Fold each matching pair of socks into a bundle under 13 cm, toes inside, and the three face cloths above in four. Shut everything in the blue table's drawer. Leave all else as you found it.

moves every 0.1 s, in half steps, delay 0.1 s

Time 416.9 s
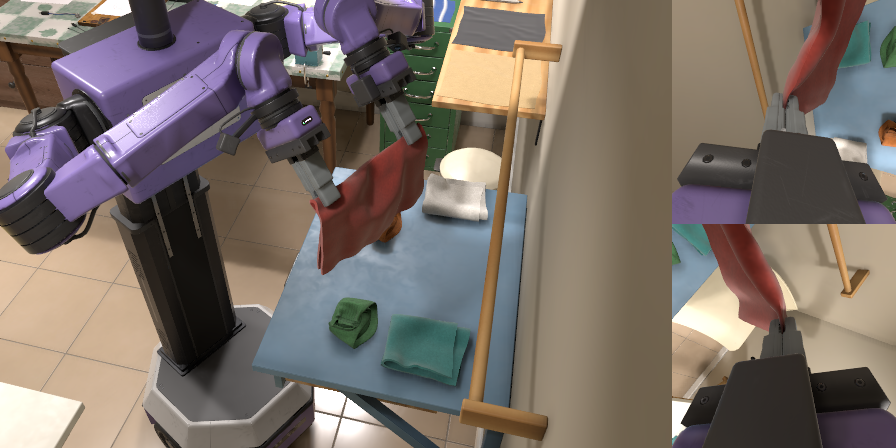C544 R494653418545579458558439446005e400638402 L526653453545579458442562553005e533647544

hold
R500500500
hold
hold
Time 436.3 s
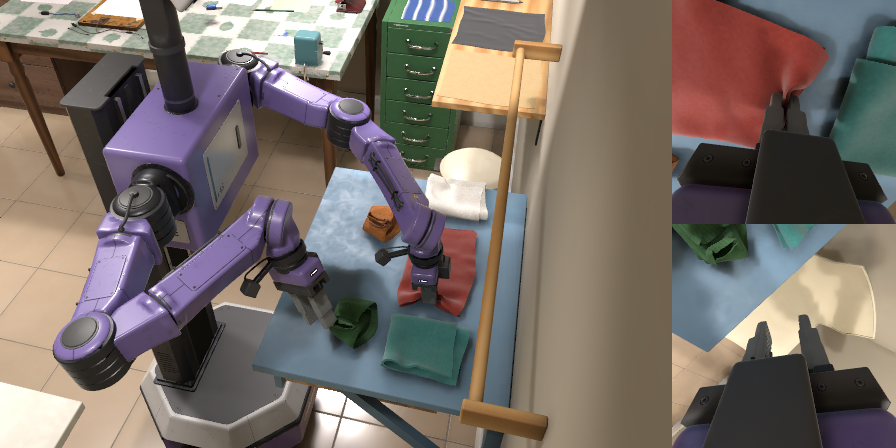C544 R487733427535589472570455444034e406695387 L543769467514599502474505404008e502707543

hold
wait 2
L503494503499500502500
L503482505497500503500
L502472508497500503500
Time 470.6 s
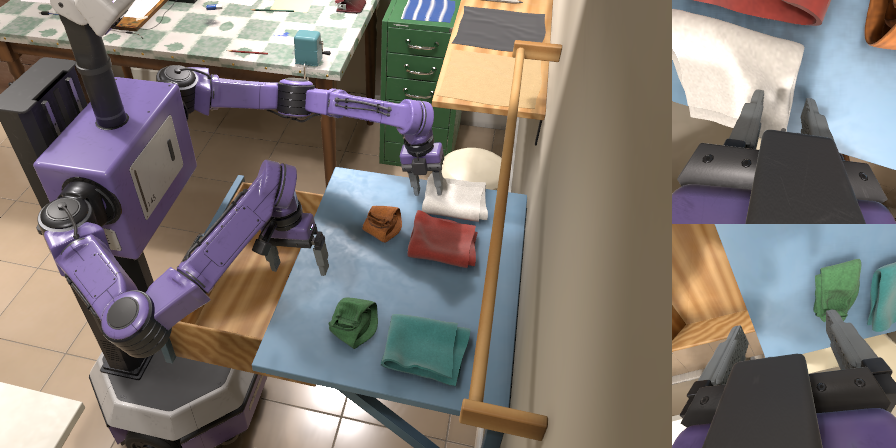C544 R475741467513599496595486473094e411713413 L551766550521598494406522526046e469725597

L500514500
hold
L500504500
hold
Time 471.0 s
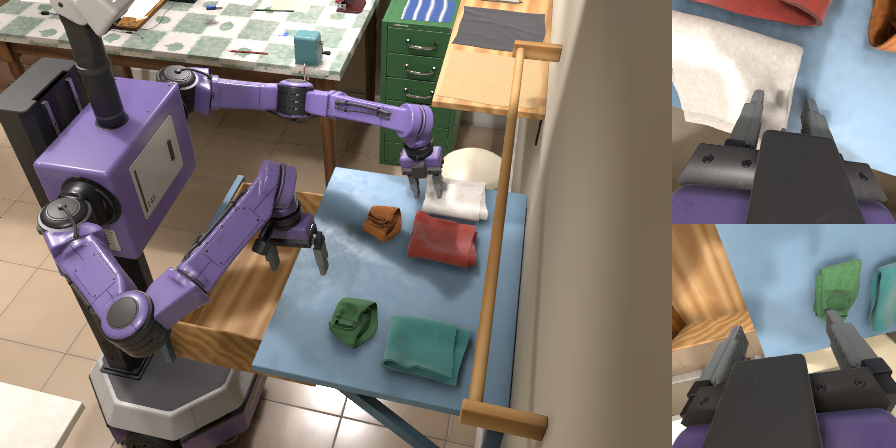C544 R475741467514599496595486473094e411713413 L551768549521597494406522526046e469726597

hold
L502502499499500498495
L506502498499500496500
L506502498498500492494
L508500498498500492500
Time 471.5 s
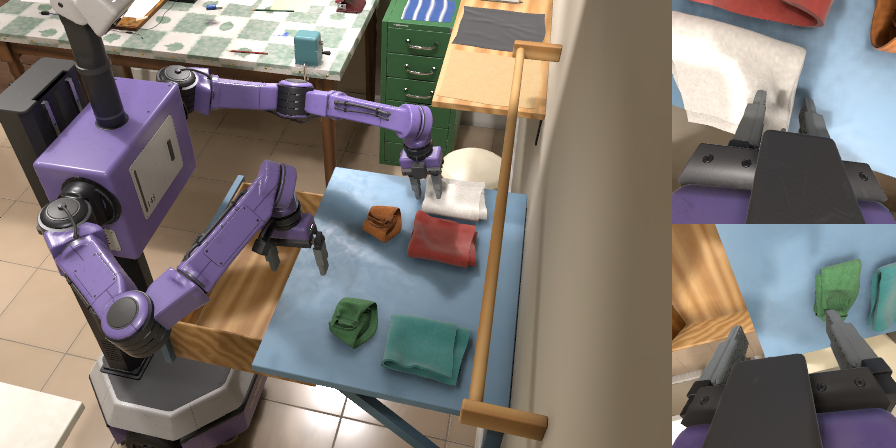C544 R475741467514599496595486473094e411713413 L552768549523597493406524526035e469726598

L508502498497500490495
L508502498497500488500
L508502498496500486494
L508502498496500485500
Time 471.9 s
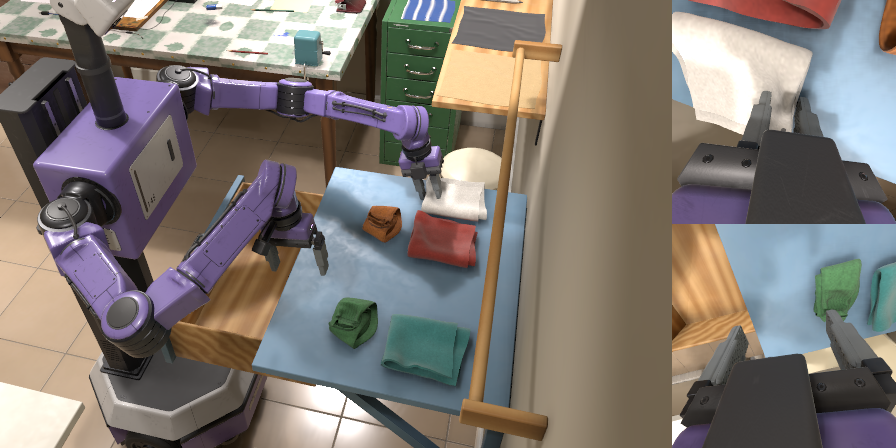C544 R475741467513599496595486473094e411713413 L553768549530595492408531525024e469727600

L508502498495500481494
L508500498494500477500e487522537
L508502500492500471494e483526544
L508502500490500470500e479526547
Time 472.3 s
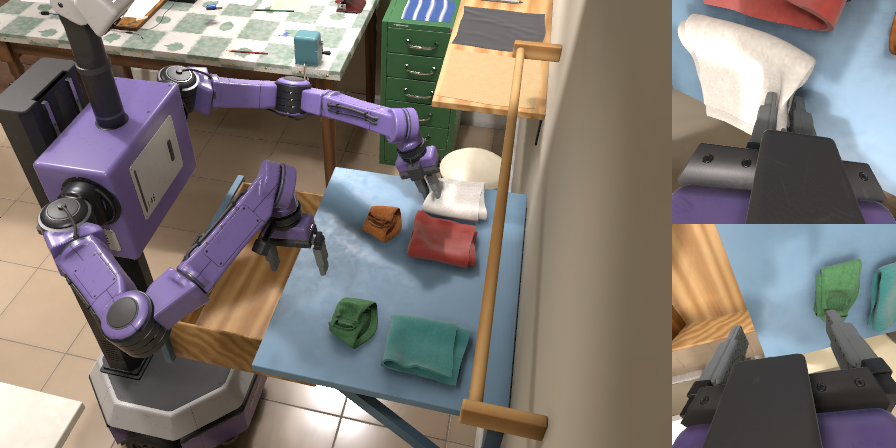C544 R475741467514599496595486473094e411713413 L554768548541590489413543524014e467729606

L506502498492500477500
hold
L502502499499500496500
L502502499499500498495
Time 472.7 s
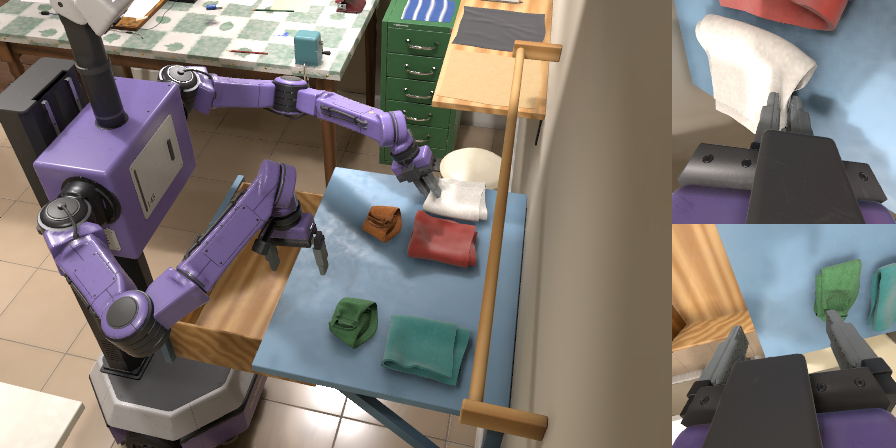C544 R475741467514599496595486473094e411713413 L555768548552584485419554522014e465732612

hold
L500502500500500500496
hold
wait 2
L500502500500500500497
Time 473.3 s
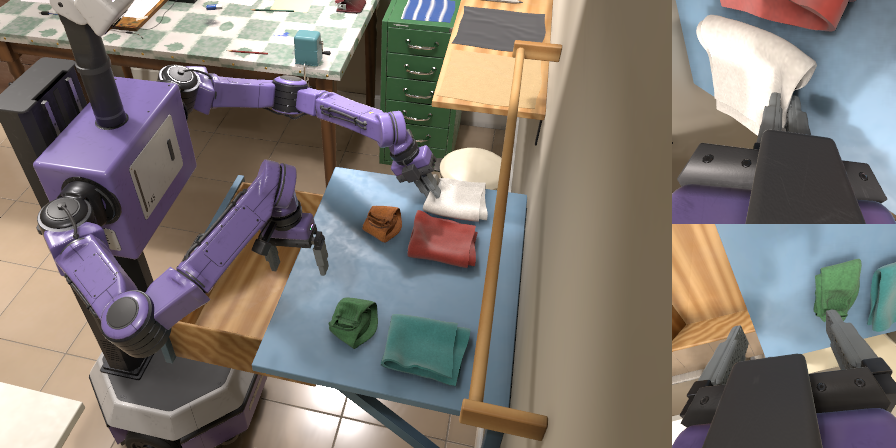C544 R475741467514599496595486473094e411713413 L555768548553584485419555522010e464732612

L500502500500500500497
L500504500500500500497
L500504500500500500497
L500504500500500500497
L500502500501500502497
L500504500501500502497
hold
L500502500500500500497
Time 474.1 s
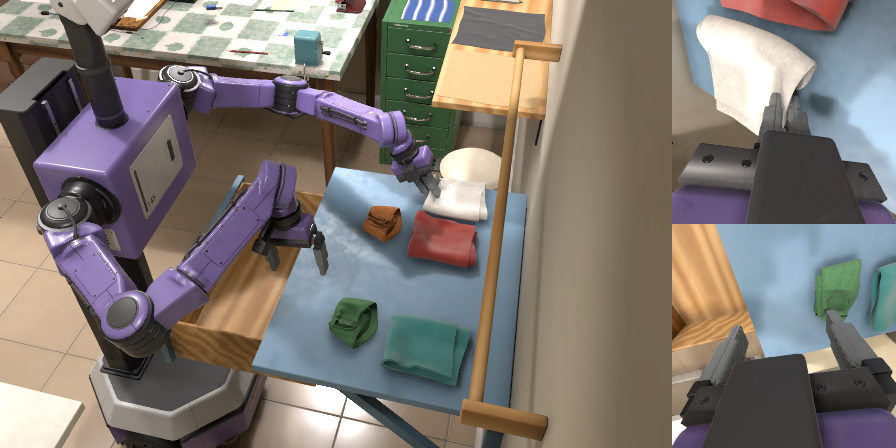C544 R475741467514599496595486473094e411713413 L555768548552584485419554522010e464732612

L500494500
L498484501501500502497
L496474501501500502497
L496466501501500502497
L495464503501500502497
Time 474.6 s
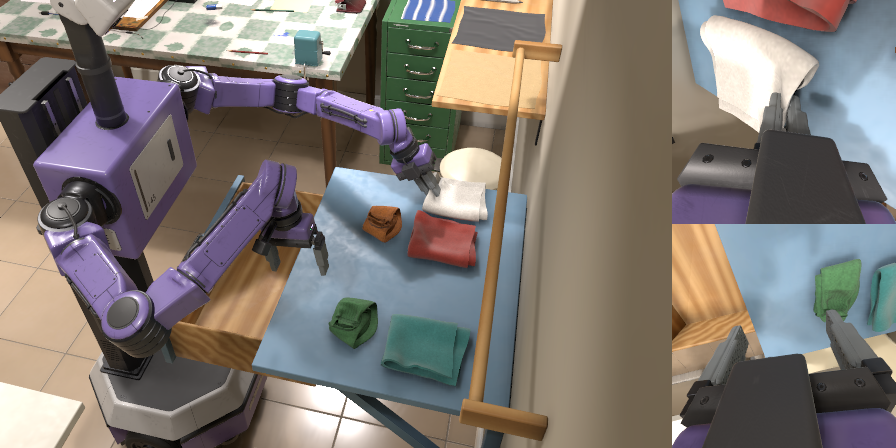C544 R475741467513599496595486473094e411713413 L555766548552584486419554522009e465731612

L492462502501500502497e502490501
L490460503501500502497e502490501
L490458503501500502500e502488501
L488454503501500504497e502484501
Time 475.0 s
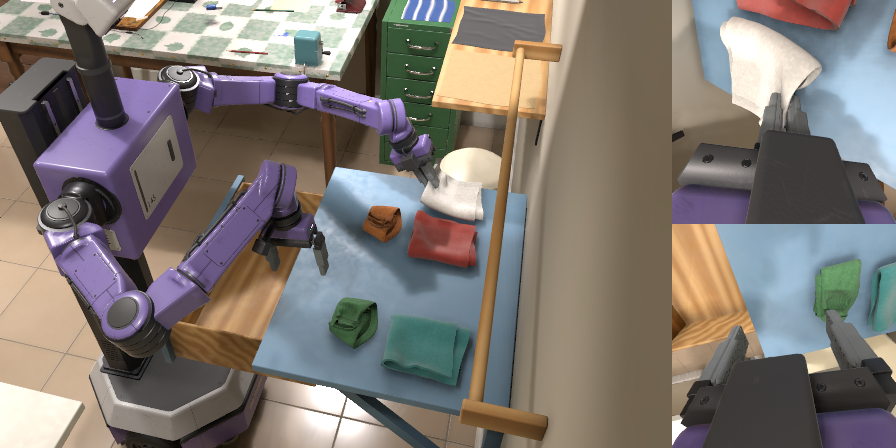C544 R475741467513599496595486473094e411713413 L554759549551585486418553523009e465729613

L485452504501500504500
L480450503502500506500
L479450506502500506500
L477450506502500506500
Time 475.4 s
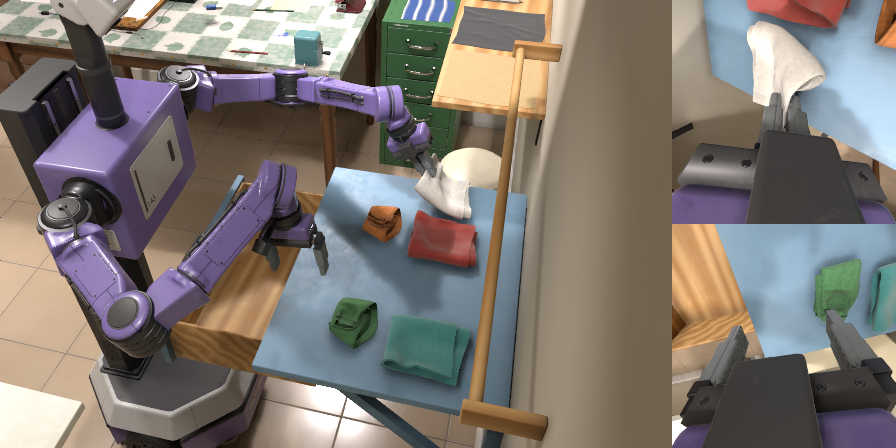C544 R475741467513599496595486473094e411713413 L551751549549586486417551523009e466726613

L473454507502500506500e503482503
L471458508502500508500
L469462508
L465466509502500506500
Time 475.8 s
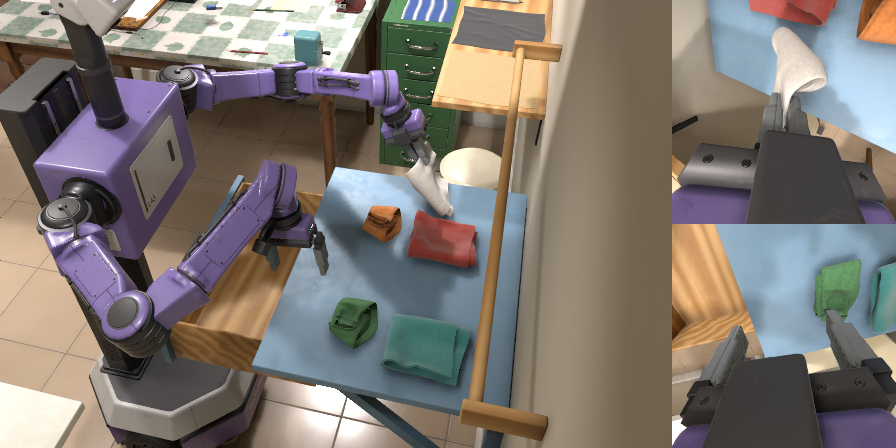C544 R475741467513599496595486473094e411713413 L546743551545588487415547524009e466722614

L459470509502500506500
L451472509502500508500
L444474509e492490523
L437476511502500506497e489490528
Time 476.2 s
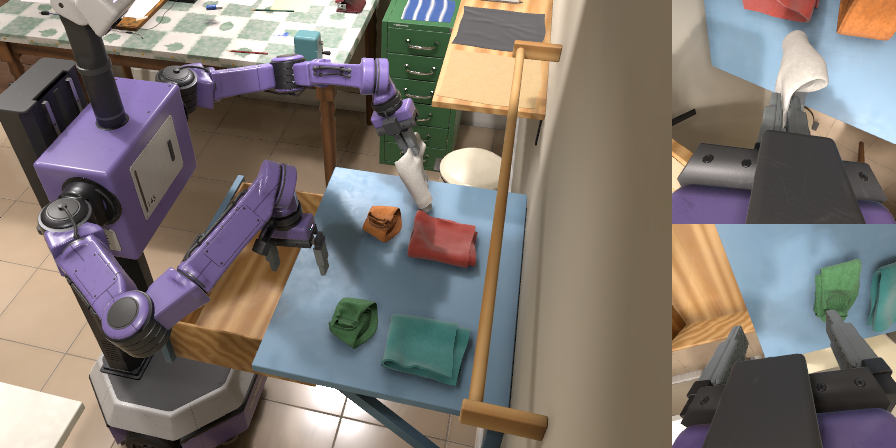C544 R475741467513599496595486473094e411713413 L539737552543590488414544524009e465719618

L432478510502500506497e487486530
L428480511502500508500e485486531
L426482509502500508500
L428488509502500508500
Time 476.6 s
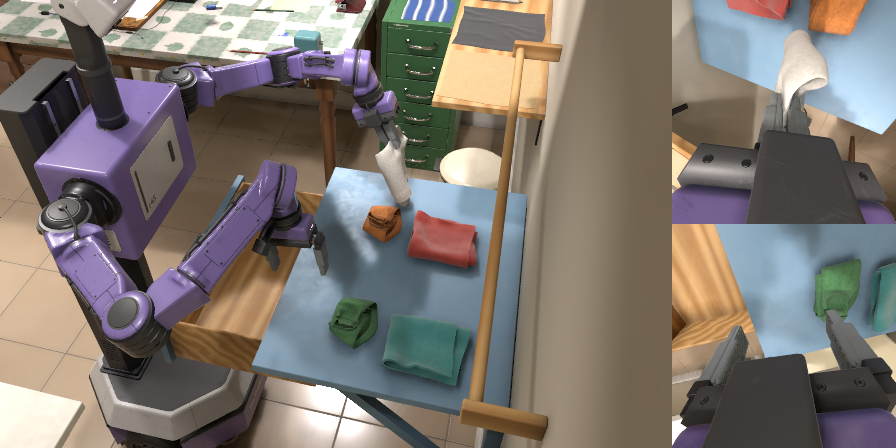C544 R475741467513599496595486473094e411713413 L528733554540591489412541524009e463717624

L429494506502500508500
L431498504502500508500
L430502500502500508500e487490520
L427506497502500508500e489490520
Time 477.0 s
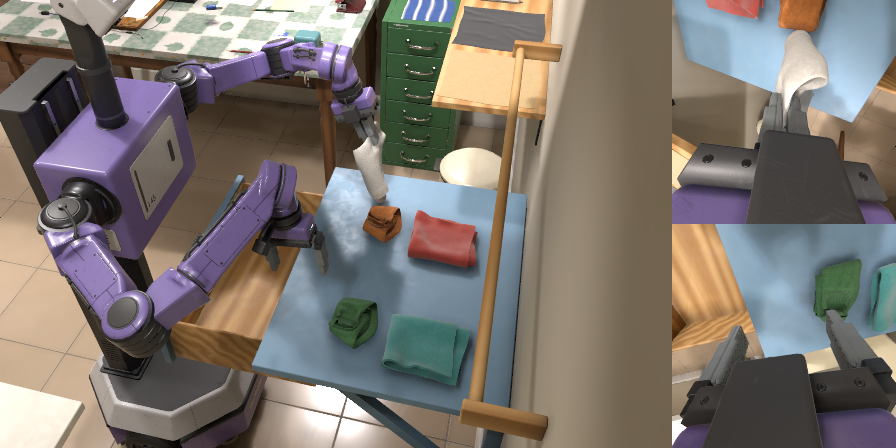C544 R475741467513599496595486473094e411713413 L515731555537592490411538525009e459714629

L423510492502500508500e490492515
L420512488502500508500e489490513
L419514484502500508500e492490510
L419516482502500508500e497490503
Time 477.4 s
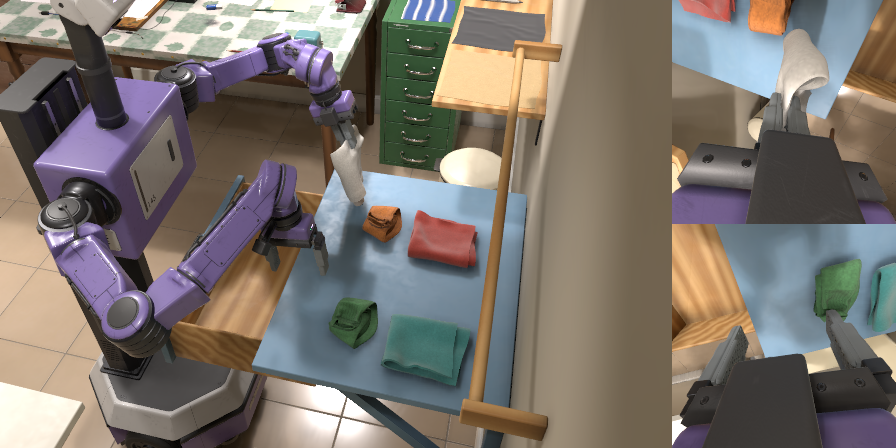C544 R475741467513599496595486473094e411713413 L501732554534594491410535525009e457712632

L420516480
L423518481502500508500
L426516480
L433516483502500508500
